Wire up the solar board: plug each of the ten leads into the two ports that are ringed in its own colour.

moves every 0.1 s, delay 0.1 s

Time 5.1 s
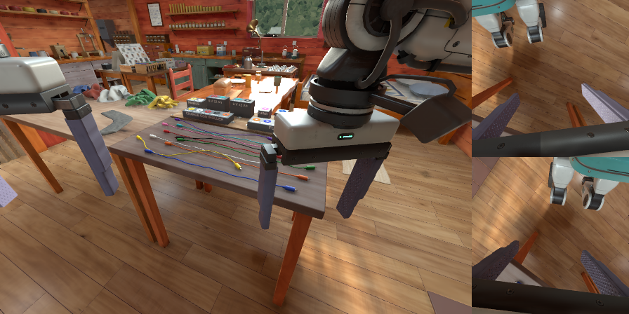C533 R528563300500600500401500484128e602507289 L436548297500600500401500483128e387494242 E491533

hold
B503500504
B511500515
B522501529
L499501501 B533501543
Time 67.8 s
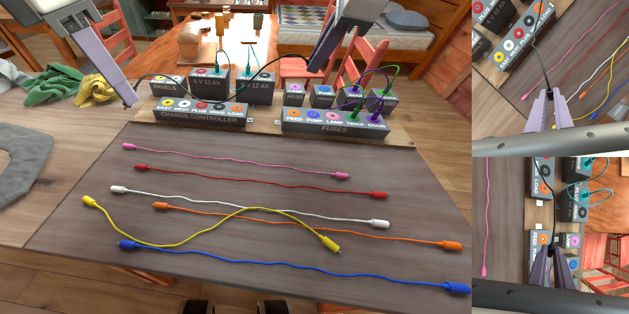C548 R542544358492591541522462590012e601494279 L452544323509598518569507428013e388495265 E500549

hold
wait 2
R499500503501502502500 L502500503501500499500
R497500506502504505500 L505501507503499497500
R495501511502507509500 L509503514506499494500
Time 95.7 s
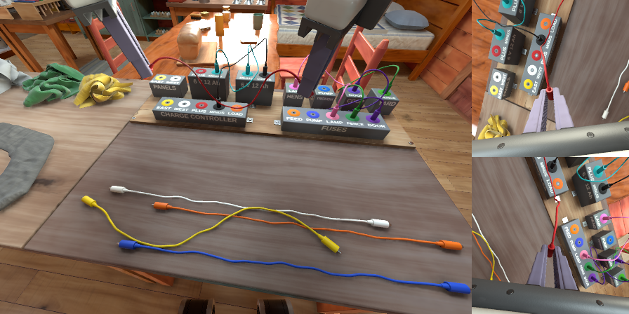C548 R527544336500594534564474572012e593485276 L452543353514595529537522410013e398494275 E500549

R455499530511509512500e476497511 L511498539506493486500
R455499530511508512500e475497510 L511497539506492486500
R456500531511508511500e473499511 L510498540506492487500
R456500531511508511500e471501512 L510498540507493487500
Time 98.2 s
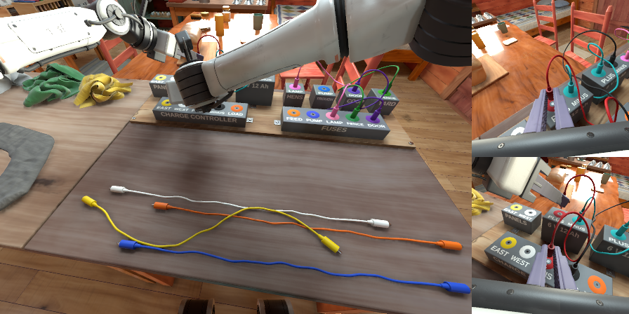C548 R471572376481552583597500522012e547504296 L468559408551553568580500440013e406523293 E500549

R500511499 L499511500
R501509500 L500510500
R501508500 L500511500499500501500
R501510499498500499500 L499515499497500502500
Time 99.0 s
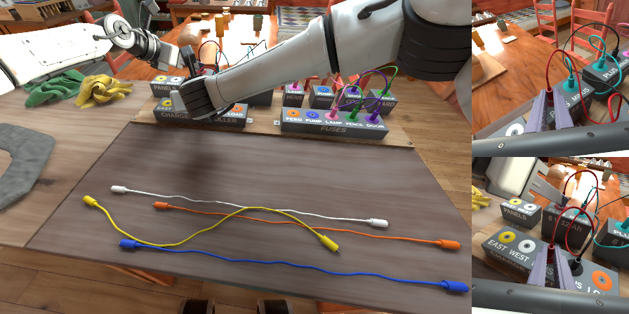C548 R471578377481552583597501522012e546509299 L468565409551552568580500440013e405527294 E500549

R500524496 L497533498
R501526496493500498500
R501527496e503512504 L497534498
R501526496e505514505 L497532498
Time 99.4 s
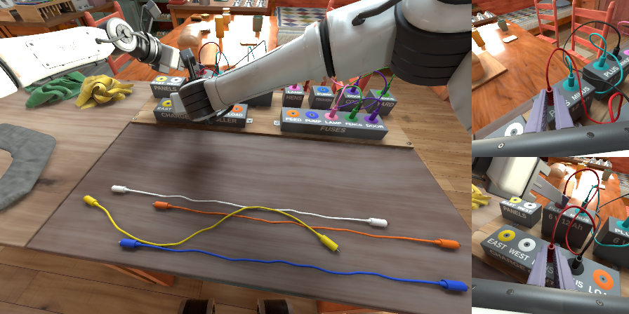C548 R471579378481553583598500522012e546509299 L468566410551552569580501440013e405527295 E500549

R501521497494500499500e503508503 L497526499493501504500
R500515498495500499500 L498519499495501503500
R500508499497500500500 L499511500497501502500
R500503500499500500500 L499505500498501501500
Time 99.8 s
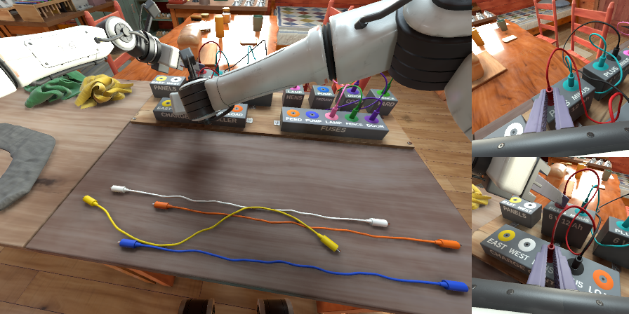C548 R471578377481553583598500522012e547511300 L468565409551552568580500440013e405527294 E500549

R500502500 L499503500
L499503500498500501500
hold
hold
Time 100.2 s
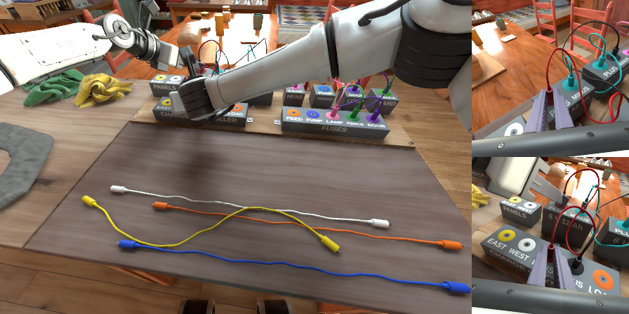C548 R471578376481553583598500522012e548510299 L468565408551553568580500440013e405527293 E500549

R500502500500500500512 L499503500499500501517
hold
hold
hold
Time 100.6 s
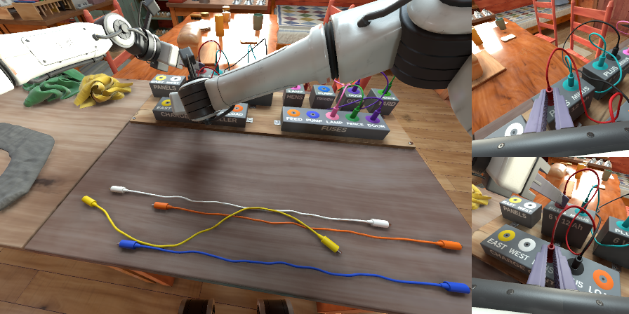C548 R471578376481553583598500522012e548510299 L468565408551553567580500440013e405527293 E500549

hold
hold
R500497499 L500498500
R500494498 L498495498
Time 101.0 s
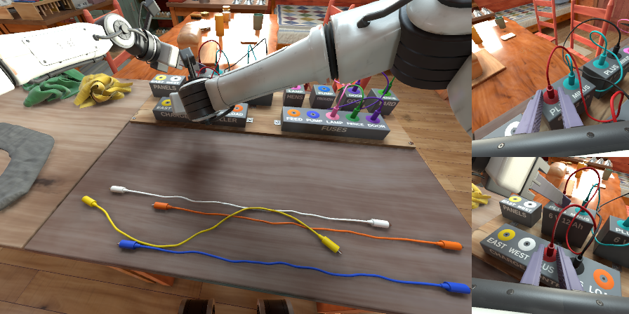C548 R471579376481553583598500522024e548510299 L468566408551554567580500440030e406527293 E500549

R501489495 L496489495
R502482492 L493483491
R503474489499500500500e508479492 L491476486
R504466486 L488471482e483479486
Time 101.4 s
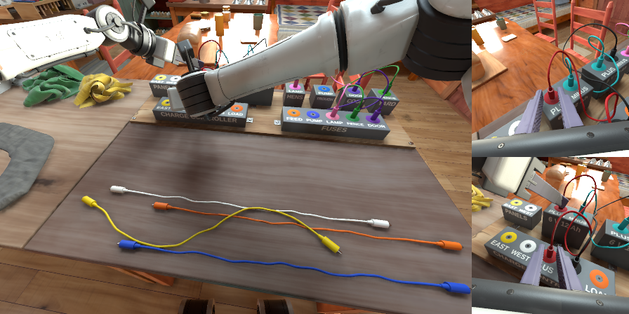C548 R471574374481553583598500522024e550507298 L466561406551554567580500440030e403524291 E500549

R505462483497499498500 L485470476499502503500
R507462480493498496500 L484474470497505508500
R510466476489496494497 L485483464495507511500
R514472472487495493500 L486492460494508514500
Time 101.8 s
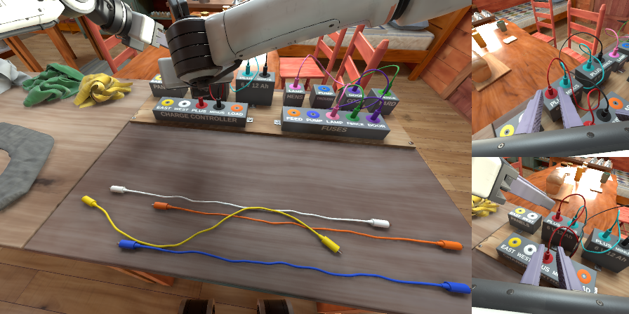C548 R474557367481558579597499524024e555495293 L460549396550558565578503437030e395514284 E500549

R519480468486495492500 L487500458494509516500
R523490465485496492500 L487504458494509516500
R525498464485496492500 L488507458493509516500
R526504465485495492500 L488508458493509516500e495486487
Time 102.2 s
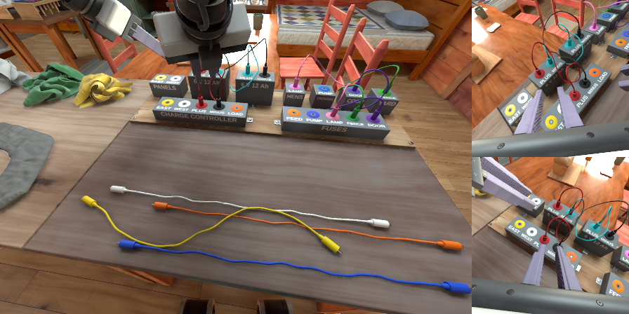C548 R482548353483575565595493532021e564488288 L454547377543573553568514428030e389508276 E500549

R527507465485495491500 L488508457493509516500
R527508465485496491500 L489508457493510517500
R527509465485496491500e513499496 L489509458493510517500
R528510466485496491500e513500497 L488509458493509516500
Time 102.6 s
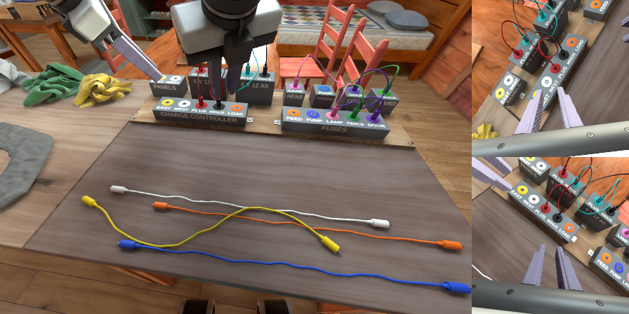C548 R494550337490588546591489541021e573487286 L449550358529587540552521417030e387502270 E500549

R527510465485496492500e512502499 L488508457493509516500
R526510465485496492500e511503499 L489508457493509516500
R527510465485495491500e510504500 L489509458493509516500
R527509465485495491500e509504500 L488509458493509516500
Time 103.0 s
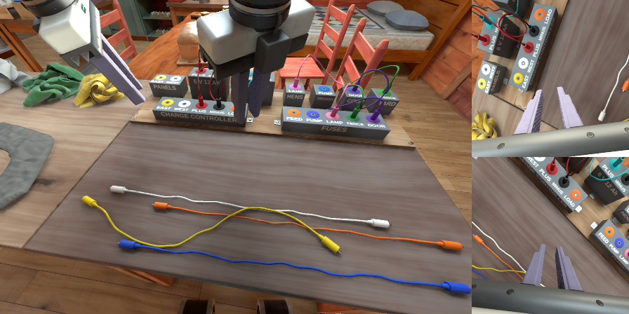C548 R506554322499597525586488550021e579487285 L444554339512595529535523409030e386499266 E500549

R527508465485496492500e508504500 L488508458493509516500
R527508466485496492500e508505501 L488508458493509516500
R526509466485495491500e507506502 L489508458493509516500
R526510465485495491500e506506502 L488510458493509516500
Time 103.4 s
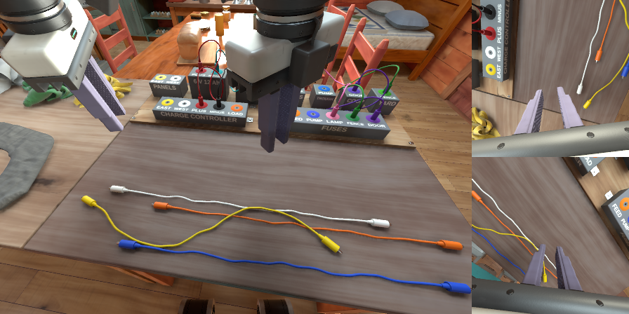C548 R518557307510599503580490559021e583489285 L439557321492598519517520404030e385495262 E500549

R526513466485495491500e506507503 L487512459494509516500
R526516467485496492500 L487514461494509516500
R523520470485496492500 L486520467493508516500
R520526476485495492500 L484528476493508516500e512496512
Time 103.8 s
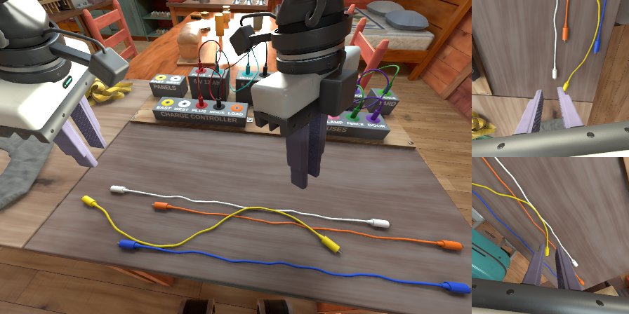C548 R530563292524596483574493566021e587493286 L434562303470594513499514401030e387492261 E500549

R516529483486495492500 L485531486493508514500e515499517
R511528488488496493500 L488528495495507512500e516502520
R507522493492498495500 L492522500496505509500
R504514496496499498500 L495514501
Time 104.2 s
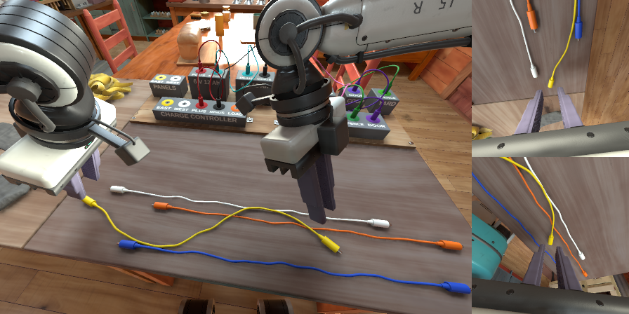C548 R537575283537587466569499572021e584501292 L428575295451587510485503401030e393492268 E500549

R502507498 L497507501500501501500
L499503500
L500501500500500500500
hold
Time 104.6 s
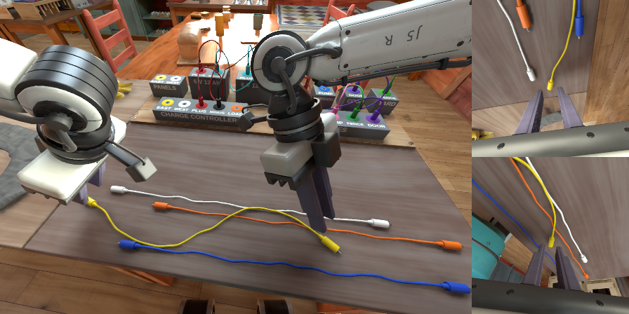C548 R538579282539585463568500573021e584503293 L426579296448585509483500401030e395493271 E500549

hold
R502505498 L497505500
R505512495500499500500 L493511501500501500500
R508519492500498500500 L489519502500503500500
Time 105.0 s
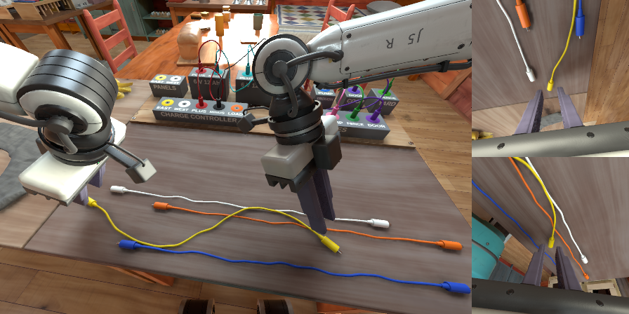C548 R539581282539585463568500573021e584504293 L425581296448585509483500401030e394494271 E500549

R510523491501498500500 L486523503500503500500
R510522491 L486522503500502500500
R508518493 L489517502
R505512495 L493512501e491514501
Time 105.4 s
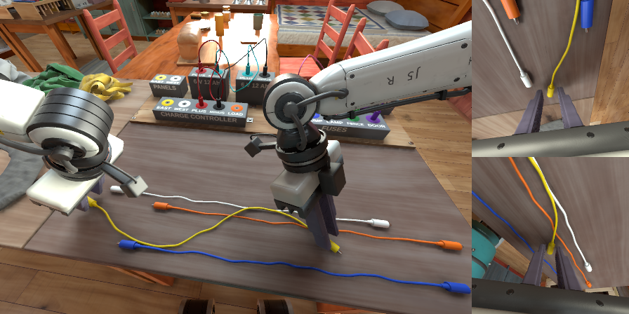C548 R543590278540585465567500575021e587508294 L419590297448585511479500402030e390499271 E500549

R503507497 L496507501e492514501
R501503499
R501501499 L499501500
hold
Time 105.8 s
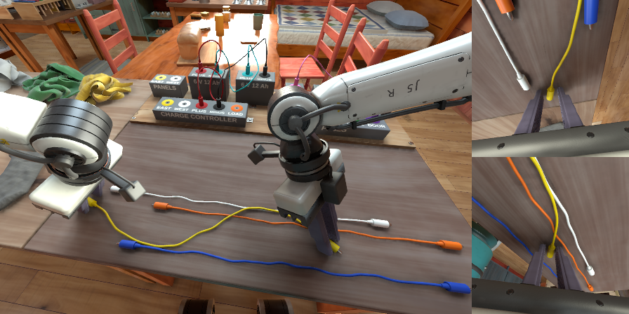C548 R544592277539585465567500574021e588509294 L418592297448585511479500402030e387504271 E500549

R501501499500500499478 L499501500500500500470
hold
hold
hold
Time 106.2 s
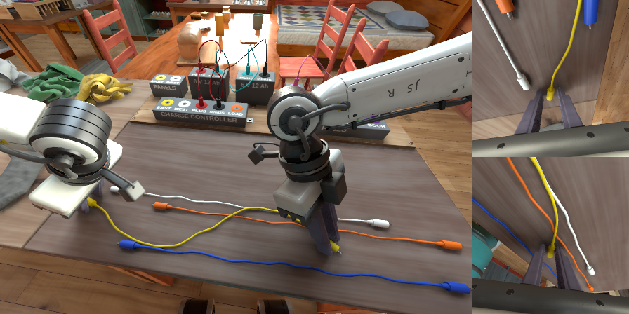C548 R544592277540585465567499574021e588509294 L418592297448585511479500402030e387504271 E500549

hold
hold
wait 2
R501497501 L500497501
R500491501500499500500 L501492501
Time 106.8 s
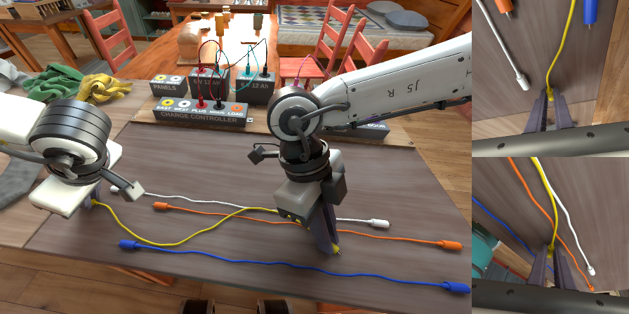C548 R544592277540585465567499574012e588509294 L418592297448585511479500402013e387504271 E500549

R498480502e502486494 L502483500500500499500
R498470502502500502500 L503474499501498497500
R496460503504501504500 L504465499502496494500
R495452504506501506500 L505459499504494492500
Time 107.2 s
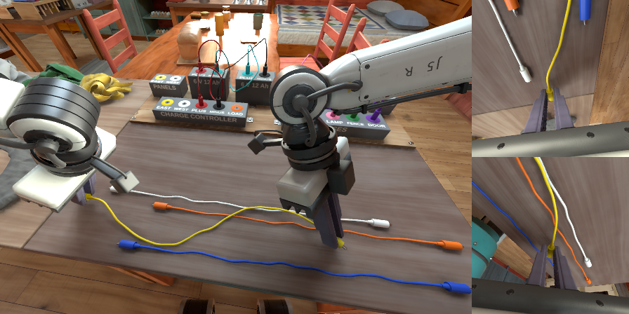C548 R544584277538586466566499575012e589504292 L419585297450586511480501402013e385501267 E500549

R493449506508501508500 L505456500505492489500
R492449508509500509500 L504455502505491488500e486495472
R487451513509500509500 L505456506505492488500e491495477
R481456519509501509500 L506457511506492488500e494496483
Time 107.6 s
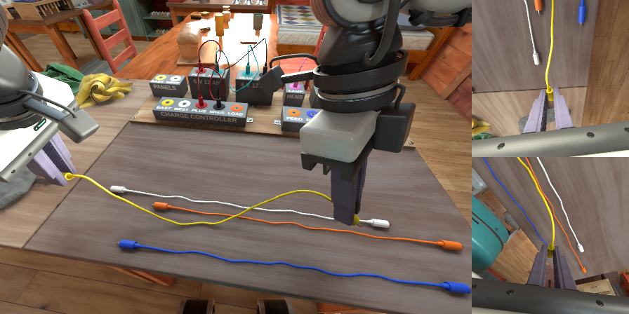C548 R541562280527593477567499574012e596494282 L421566297463592513492511401013e379499255 E500549

R474466527509501508500 L505462520506491488500e498497491
R468477534509500509500 L504468530506491488500e501497498
R465488538509500509500 L504478538506492488500e503499504
R464494539509501509500 L504486543506492488500e502501507
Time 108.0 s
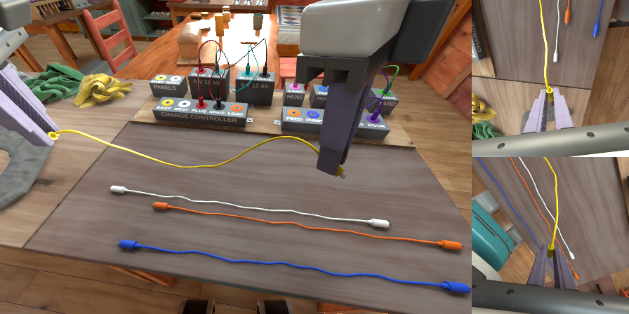C548 R530546291514599490568498573012e593489280 L423549306479596518508520402013e378498250 E500549

R463497539510501510500 L503493546506491488500e503502510
R462499540511501510500 L502496547507491487500e502504510
R463500540510501510500 L502499546507492487500e502505510
R463500539510500510500 L502500546507492488500
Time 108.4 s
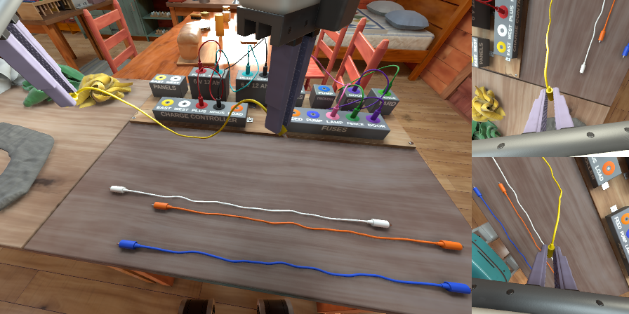C548 R511544310498600505570498572012e582489285 L424544328497597525527525407013e379499256 E500549

R463500539510500510500 L503500547507491488500
R462500540510501510500 L503499547507491487500
R462500540511501510500e482503507 L502499546507492487500
R462500540511501510500 L503500546507492488500
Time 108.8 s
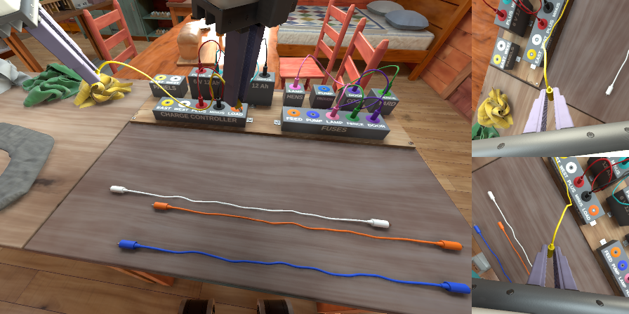C548 R496544325485597517570498571012e576491288 L425544346510594533542526413013e381501261 E500549

R463499539510501510500 L504499546507491488500
R463500540510500510500 L503500547507491487500e509506516
R463501540511500510500 L502500547507492487500e510506516
R463500540511501510500 L503499547507492487500
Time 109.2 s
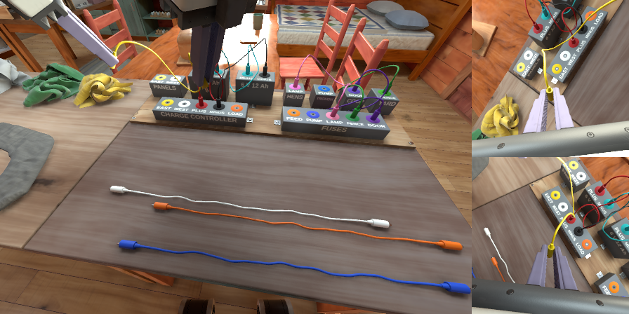C548 R478543344470590532571498570012e565494292 L425543369523586545560524423013e386504270 E500549

R463500540510501510500 L504499546507491487500
R462501540510501510500 L503501546507491488500
R462503540510501510500 L503503547506491488500
R463507539511500510500 L504505546506491487500
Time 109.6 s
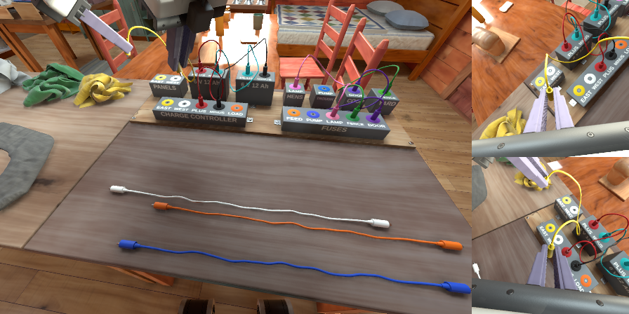C548 R463543359460581543572499569012e556499295 L426543387531577555572519433013e391508277 E500549

R466517537511500510500 L505513544507491487500
R470526533510501509500 L505521540507491488500
R477537525510501509500 L506530531507492488500
R485544516510501510500 L506536521506492488500
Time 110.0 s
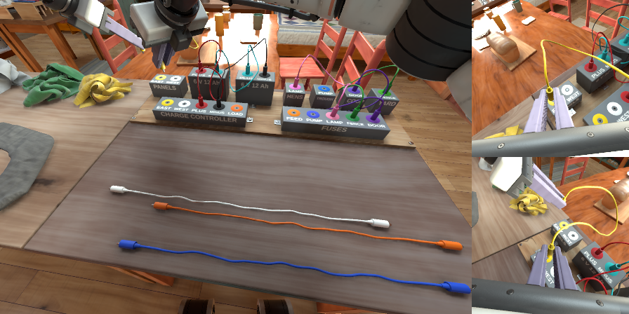C548 R448549374450567554573499569012e546509298 L427548406537565566583510445013e398516287 E500549

R490543509508500508500 L505535512505493489500
R494535504505500505500e499513503 L504529506504495493500
R497524502503500503500 L502519503502498496500
R498515500 L502511502
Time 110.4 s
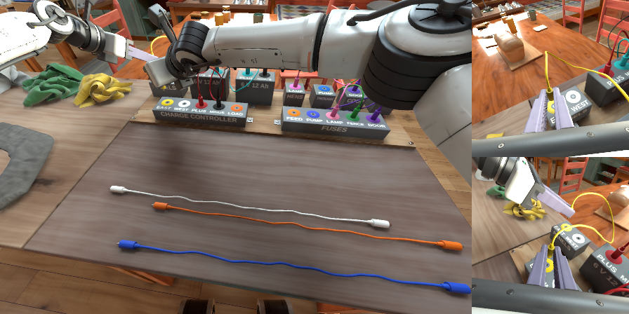C548 R443567380443554562574500568012e546517300 L429563412538554575589501454013e395527287 E500549

L501506501500500500500
R500502500 L501502500
hold
hold
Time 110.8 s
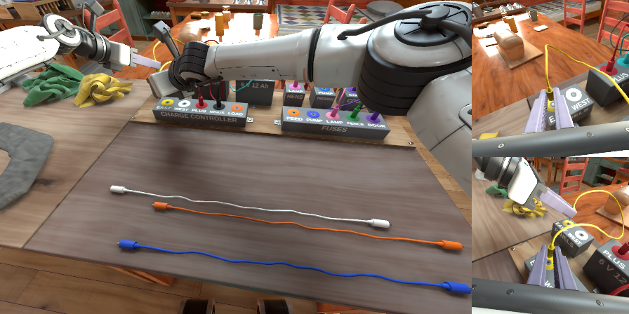C548 R443571380442553562574500568012e545520301 L429566413539553575589500454013e395529287 E500549

hold
hold
R500502500 L500503500
R501505501 L501506500
R501509501 L501510500499500501500
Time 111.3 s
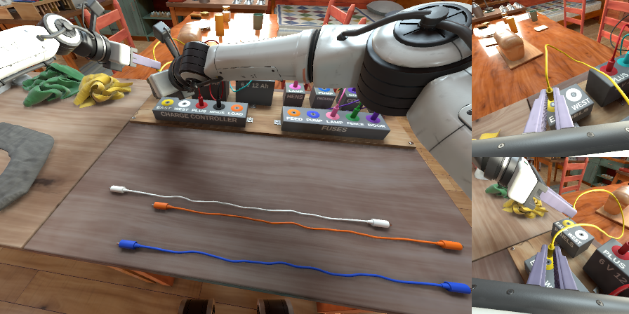C548 R443571380442553562574500568012e545520301 L429566413539553575589500454013e395529287 E500549

R501510500 L501511500498500501500
R500509500499500500500 L500510500
R500508500 L499509499
R500509499499499499500 L499511499499500501500
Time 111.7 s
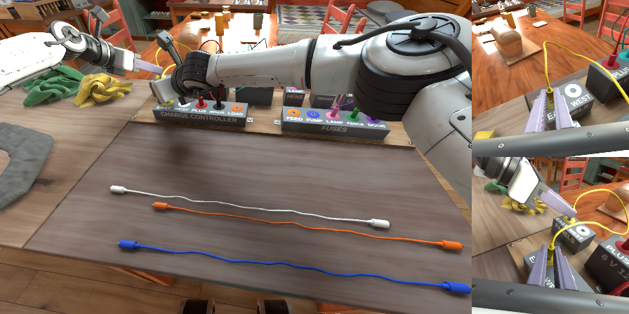C548 R443575380443553562574500568012e545522301 L430571413538555574589500454013e396531288 E500549

R501510499499500498500 L499516499497500502500
R501514499498500498500 L499522498496500502500
R501518499497500497500 L499526497495500502500
R502521498496500497500 L499530497494500503500
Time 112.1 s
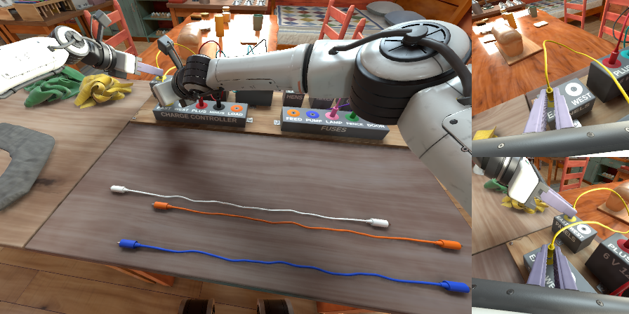C548 R443577381442553562573500568012e544523302 L429572414538554575589501455013e396532289 E500549

R502525498495500496500 L498531497492501503500
R502528498494500495500 L498533497
R503527497
R503528497494501495500
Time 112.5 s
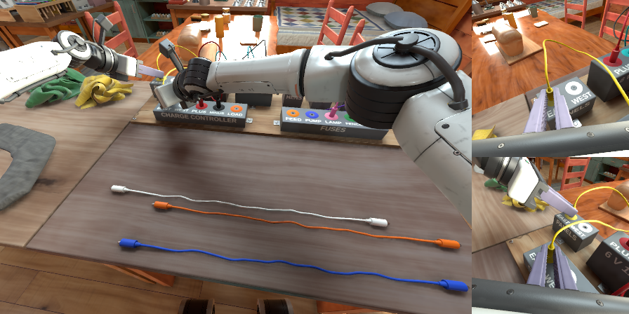C548 R442578381442554561573500569012e543525303 L429573414538554576589501455013e396533290 E500549

R503527498494501495500 L498532497
R502522498495501496500 L499526497493501503500
R502515499497501497500 L499518498495501502500e502496502
R501509499498500499500 L499511499496501501500
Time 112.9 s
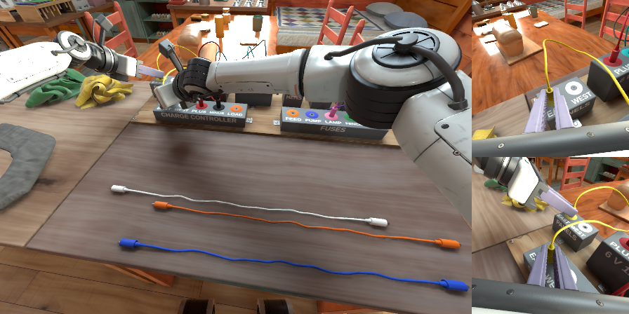C548 R442578381442554562573500568012e543525302 L429573414537554576589501455013e396533290 E500549

R501503500499500500500 L500504500497500500500
R500502500 L500503500
hold
hold
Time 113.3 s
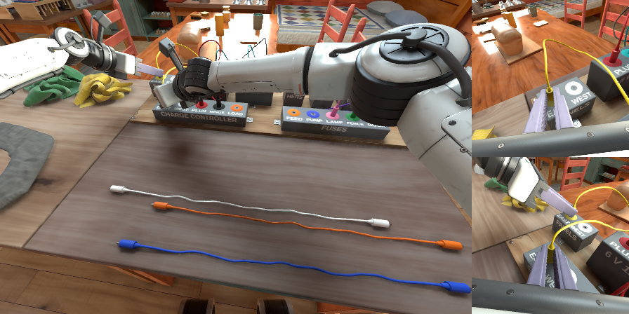C548 R443578380442553562573500568012e545524301 L430573413538554575589500455013e396531288 E500549

R500502500500500500512 L500503499499500500512
hold
hold
L500502500
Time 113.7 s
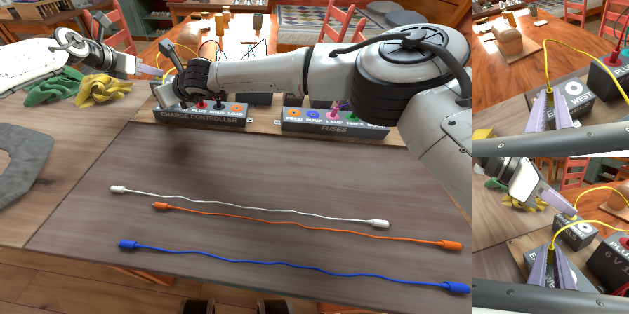C548 R443578380442553562573500568012e545524301 L430573413538555575589500455016e396531288 E500549

R500500500
hold
R501497500 L499498499
R502494499e501492499 L499495498
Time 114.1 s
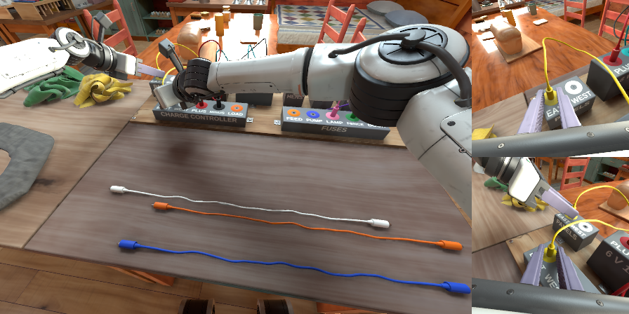C548 R443578380442553562573500568024e545524301 L430573413538555574589500455025e396531288 E500549

R504487496 L497490496
R506478493 L496483493
R509468490 L495477489500501501500
R513461487499500499500 L494470486
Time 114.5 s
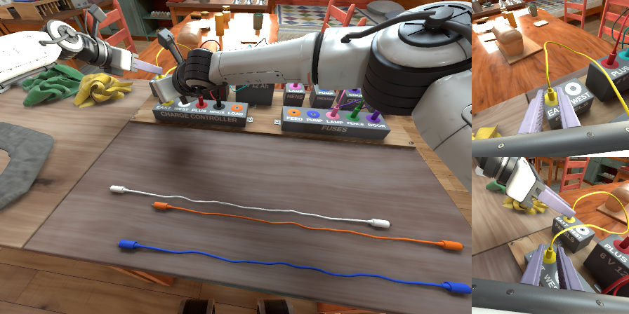C548 R445572378442553562573500568024e547518301 L429569411538555574589500455025e394528286 E500549

R517458484498499497500 L494467482498502503500
R521459480496498494500 L494467479496504506500
R526466475495496490500 L496471474495507510500
R532477471494495487500 L499478468494509512500
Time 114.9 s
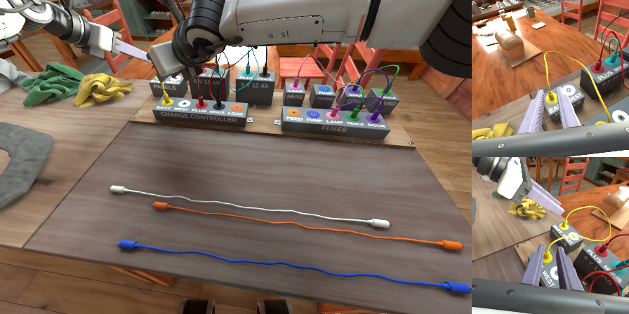C548 R452554371444558560572498569024e557506298 L426555403537559572588503452025e390520281 E500549

R537488469492494486500 L501486464493509514500
R540497468492494486500 L504494462493509514500e495479487
R541503468492494486500 L507499461492510514500
R541506467492495486500 L507503460492510514500
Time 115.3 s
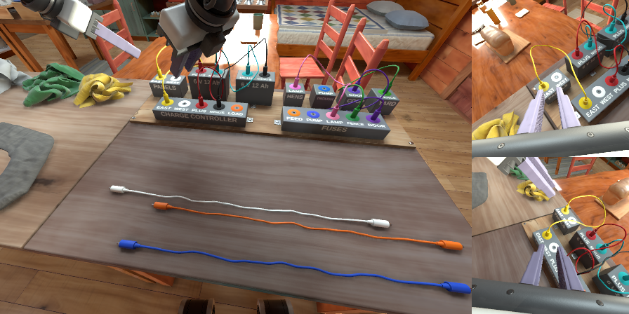C548 R468547358453573549565491575024e568498294 L427548388533572561578515440025e387510275 E500549

R541507468492495486500e521490489 L508506460492509514500
R542508468492494486500e519491489 L508507461493509514500
R542509468492495486500 L508507461493510514500
R542509468492495485500 L508508461492510514500
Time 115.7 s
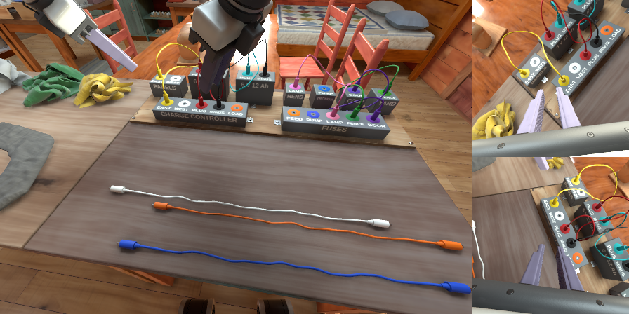C548 R486549344465586537556487582024e579493289 L430550371523585548565523427025e385505270 E500549

R541508468492494485500 L508508461492509514500
R541508468492495486500 L509507461492509514500e504487495
R542509468492495486500 L509507461492509514500e505486496
R542509469492495485500 L509508461492510514500e506488498
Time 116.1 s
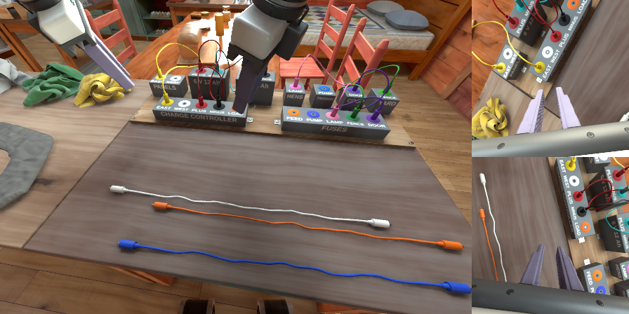C548 R507553328484596524545485588024e588491284 L435553351508594534546526415025e386499267 E500549

R542508469492495485500 L508508461492510514500e507489499
R542508468492495486500 L508507461492509513500e508489499
R541508468492495486500 L509507461492509513500e510488501
R541508468492495485500 L508508461492509514500e512488502
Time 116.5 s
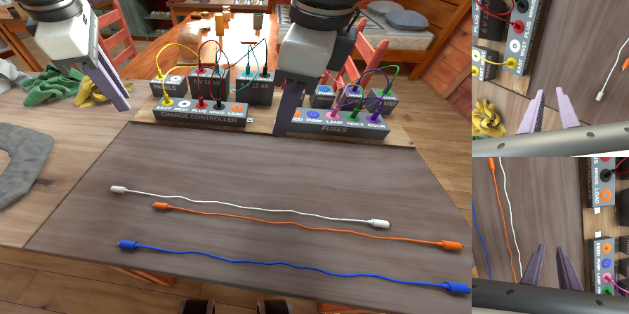C548 R523556316501599515536486592024e593490281 L438556336494597524530525408025e389495266 E500549

R541508468492495485500 L507509461493509514500e514488503
R542509468492495486500 L507509461493509514500
R542510469493494486500 L507511462492509514500
R541512470493495486500e510501493 L505515463492510514500
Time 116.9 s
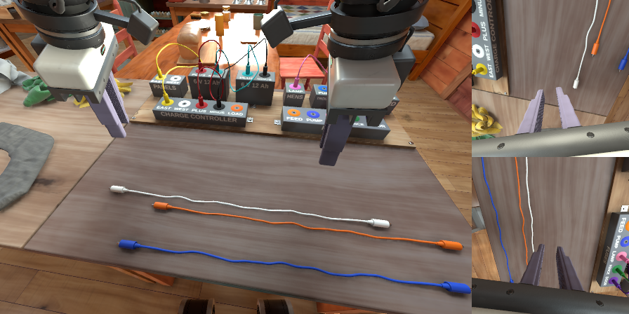C548 R542559302521598505526489596024e599490277 L442560319476596516512519402025e394490268 E500549

R538518473492495486500e506503497 L501521469492509514500
R534526478492495486500e502508505 L496528478492509514500
R528530486493495487500e496510511 L493531489493508512500
R519530493494496489500 L491527496494507510500
